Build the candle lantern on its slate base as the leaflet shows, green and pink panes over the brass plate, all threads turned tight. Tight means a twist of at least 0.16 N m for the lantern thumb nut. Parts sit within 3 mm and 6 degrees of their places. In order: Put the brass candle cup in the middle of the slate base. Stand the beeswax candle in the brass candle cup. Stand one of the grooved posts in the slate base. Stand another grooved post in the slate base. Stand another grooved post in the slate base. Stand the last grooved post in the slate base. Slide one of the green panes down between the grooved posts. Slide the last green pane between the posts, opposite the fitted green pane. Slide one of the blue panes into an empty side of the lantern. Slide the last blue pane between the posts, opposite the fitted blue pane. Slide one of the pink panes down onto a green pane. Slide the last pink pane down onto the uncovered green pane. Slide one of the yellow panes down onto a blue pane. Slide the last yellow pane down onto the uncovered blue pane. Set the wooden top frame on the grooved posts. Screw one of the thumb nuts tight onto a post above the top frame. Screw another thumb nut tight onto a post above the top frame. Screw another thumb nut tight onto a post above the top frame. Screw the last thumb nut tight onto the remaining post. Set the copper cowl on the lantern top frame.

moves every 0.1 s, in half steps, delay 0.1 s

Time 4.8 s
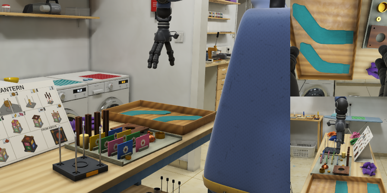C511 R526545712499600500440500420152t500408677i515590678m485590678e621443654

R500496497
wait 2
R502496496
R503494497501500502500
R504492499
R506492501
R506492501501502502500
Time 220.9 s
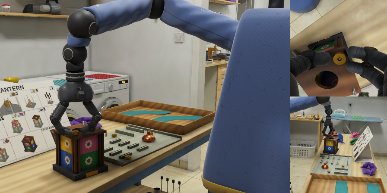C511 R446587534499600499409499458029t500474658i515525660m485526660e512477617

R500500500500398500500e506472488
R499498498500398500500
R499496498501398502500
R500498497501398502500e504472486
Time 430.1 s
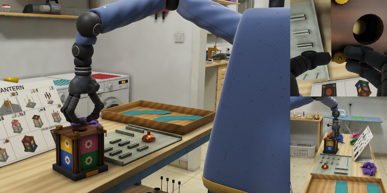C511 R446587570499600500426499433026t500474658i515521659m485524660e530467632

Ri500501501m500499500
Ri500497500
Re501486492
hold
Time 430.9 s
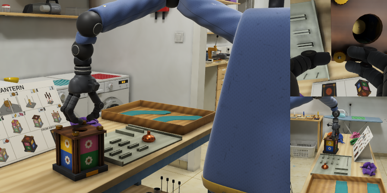C511 R446586570499600500426499433027t500474658i515524660m485523660e531465631

R536458535e547476526
R555478558e564484544
R569502573
R574524579502498499500
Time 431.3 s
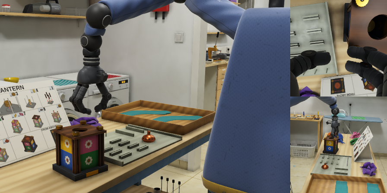C511 R455580579499600500426499433027t500475658i515524660m485523660e540459636

R574530579e573522562
R574532576e575520558
R576532578e579522557
R576532578e582524554
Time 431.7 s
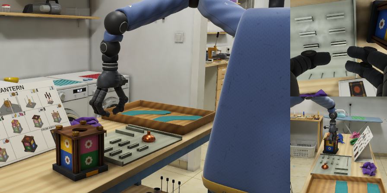C511 R470586596499600500426499432027t500475658i515524660m485523660e556463649

R574532579e583528552
R573532577e582530547
R573532577502498499500e584530543
R573534577e590544548
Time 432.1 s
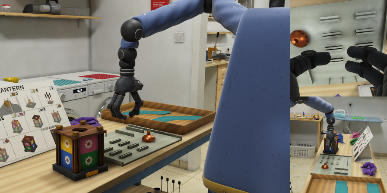C511 R486594613499600500426499432027t500475658i515524660m485523660e574468660

R573534577
R571540572
R564544567
R549542551
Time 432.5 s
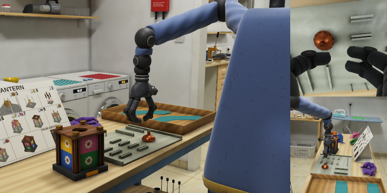C511 R499601628499600500427500432027t500475658i515524660m485523660e592477668

R529538530e528526513
R513528513502498499500e511512507
Re503506503
R502500499500500500500
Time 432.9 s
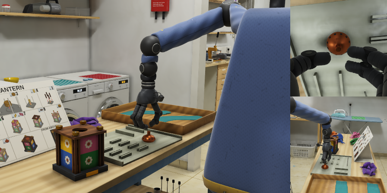C511 R506610636500600500427500431027t500475658i515524660m485523660e600482671

hold
hold
hold
R499512496t500499500
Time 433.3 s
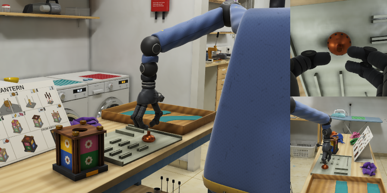C511 R507610636500600500427500432027t500475658i515524660m485523660e600482672

R499526496t500502499i500498499m500497499
R497532497t500503500i500498500m500498499
R499528498t500503499i500498499m500497499
R500516497t500501501i500499501m500500501
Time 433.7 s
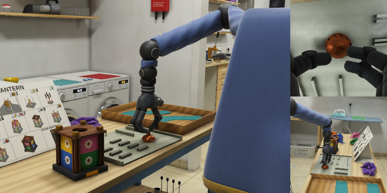C511 R506615636500600500427500432023t500476658i515523659m485522660e598485672

Rt500502500i500498500m500498500
Rt500499501i500501501m500500501
Rt500500501i500500501m500501500
Rt500503500i500496500m500496500
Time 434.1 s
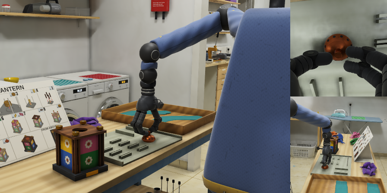C511 R506617636500600500427500432021t500477658i515522660m485521660e598487673

Rt500505500i500495500m500495500
Rt500505500i500495500m500495500
Rt500504500i500495500m500495500
Rt500503500i500495500m500495500
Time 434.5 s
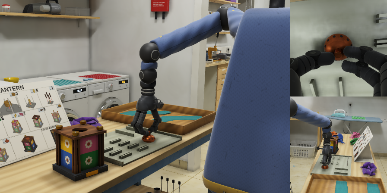C511 R506617636500600500427500432012t500482659i515517660m485516660e598487673

Rt500503500i500495500m500495500
Rt500501500i500495500m500495500
Rt500498500i500500499m500495500
Rt500501499i500498499m500499500
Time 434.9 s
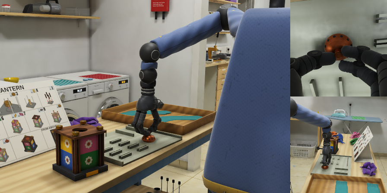C511 R506617636500600500427500432006t500484659i515513661m485510660e598487673

Rt500505497i500497498m500499498
Rt500508496i500494497m500497497
Ri500494497
R500494497t500507497i500492497m500497499
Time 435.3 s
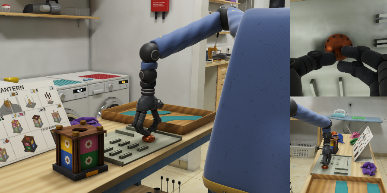C511 R506617636500600500427500432003t500485658i515514660m485507658e598487673

R500478497m500498499
R497458493t500507496i500491496
R483442473t500507496m500498500e484468487
R467436450e461460480
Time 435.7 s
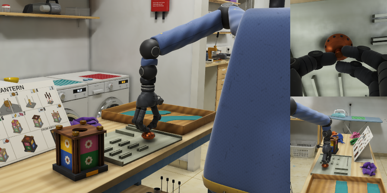C511 R506611635499600500427500432002t500485659i515514661m485505657e599485672

R450438432e441460475
R443446423e429468472
R439454418e422472470
R438456417e422474468
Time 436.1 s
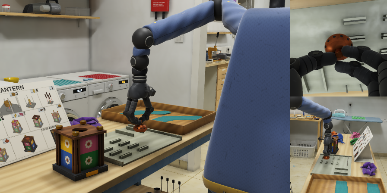C511 R495600621500600501427500432001t500485659i515514661m485504657e588476667

R439458415e423474465
R439456415e426476462
R439456415e426476459
R439458415e426478457
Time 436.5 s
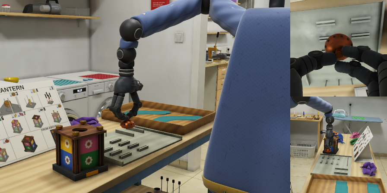C511 R482591604500600501427500432001t500485659i515514661m485504657e571469659

R438458414e427478454
R439460415e430480451
R439458415e434480450
R439458415e433482446
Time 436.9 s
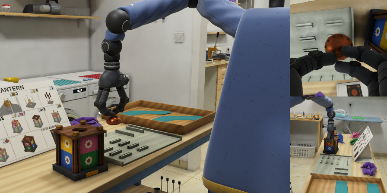C511 R469583587500600501427500432001t500485659i515514661m485504657e555463648

R438458414e434482443
R438458414e434482440
R438460414e435486439
R438466414e441470427
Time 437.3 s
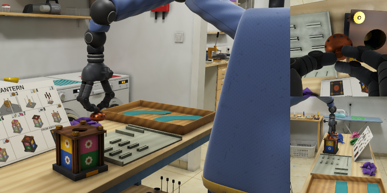C511 R456575570500600500427500432001t500485659i515514661m485504657e541459635

R442482418i500490495e446462417
R449498428e449480431
R469518455
R489532483
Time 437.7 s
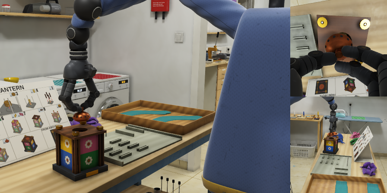C511 R445573554500600500427500431001t500485659i515514661m485504657e528452619

R500524500
R503508500
hold
hold
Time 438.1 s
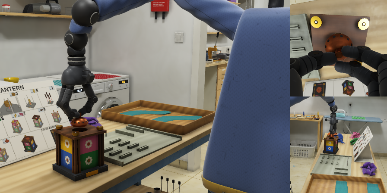C511 R444577554500600500427500431001t500485659i515514661m485504657e526455619

hold
R500502497499500498500
R499504498497500497500
R499506498497500497500
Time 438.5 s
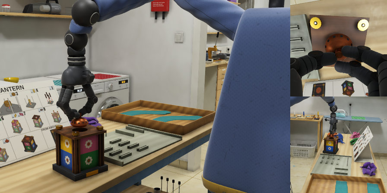C511 R444577553500600499427500431001t500485659i515514661m485504657e525456619

R500506497
R502508496
R500508497
R500508497
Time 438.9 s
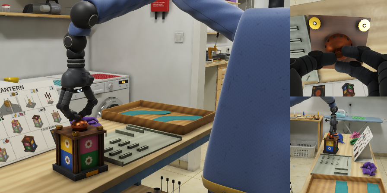C511 R444579553502600498427500431001t500485659i515514661m485504657e525457619

R500508497
R500508497
R500508497
R500508497
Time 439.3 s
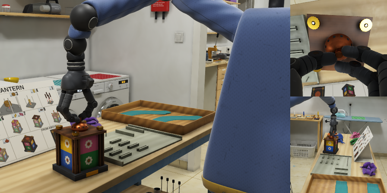C511 R444581553501600498427500431001t500485659i515514661m485504657e524459620

R502508496
R502506496
R500506497
R500498497
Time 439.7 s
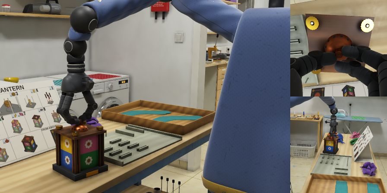C511 R444583553501600498427500431001t500485659i515514661m485504657e523460620

hold
hold
hold
hold
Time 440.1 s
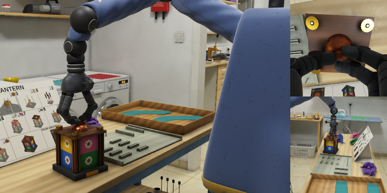C511 R444583553501600498427500431001t500486659i515514661m485504657e523460620

hold
Rt500504498i500493497
Rt500501500i500499500
Rt500499500i500501500m500501500
Rt500497500i500503500m500503500
Rt500496500i500504500m500505500
Rt500493500i500506500m500510501
Rt500487499i500513499m500518501
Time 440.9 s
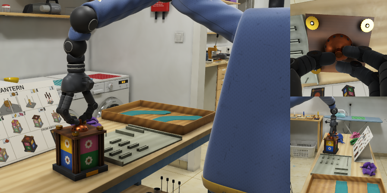C511 R444583553501600498427500431006t500483659i515517661m485506657e523460620

Rt500487501i500513499m500519502
Ri500509499m500516502
hold
hold
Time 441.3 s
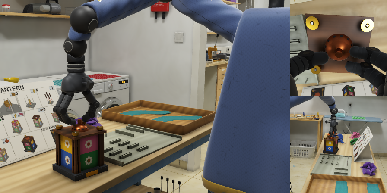C511 R444583553501600498427500431033t500470659i515528660m485524659e523460620

Rt500500499
Rm500501500
hold
R500492497
R500476497
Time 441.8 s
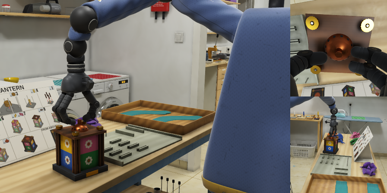C511 R444583553501600498427500431040t500468659i515531660m485530660e523460620

R500456497
R502436496
R504424502e525460493
R508416514e536454500
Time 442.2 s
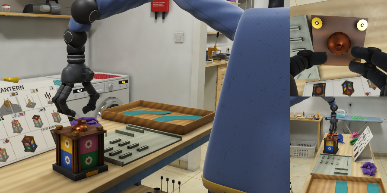C511 R444573553501600498427500431040t500468659i515531660m485530660e526456620

R518418532e546456512
R527428553e557464526
R534446565e560474533
R536460566e561466525
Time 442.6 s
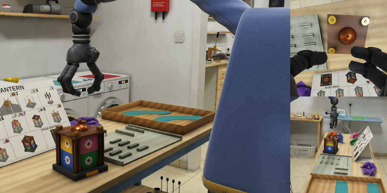C511 R449558562501600498427499431040t500468659i515531660m485530660e536446622

R531476555e553458509
R520496535e532476505
R512510518e513500510
hold
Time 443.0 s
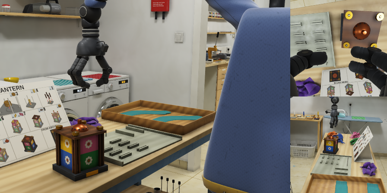C511 R454554572501600498427499431040t500468659i515531660m485530660e547440625

hold
hold
hold
hold
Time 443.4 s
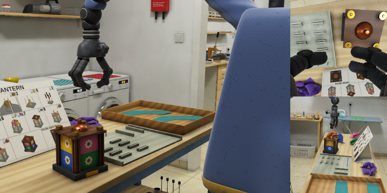C511 R455555573501600498427500431040t500468659i515531660m485530660e547440626

hold
hold
hold
R500498497
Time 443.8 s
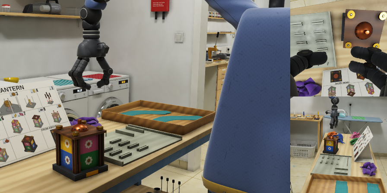C511 R455555573501600498427500431040t500468659i515531660m485530660e547440626

hold
hold
hold
hold
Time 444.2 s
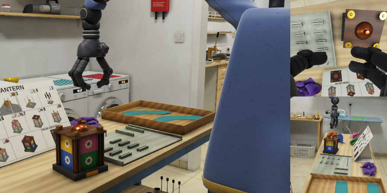C511 R455555573501600498427500431040t500468659i515531660m485530660e547440626

done
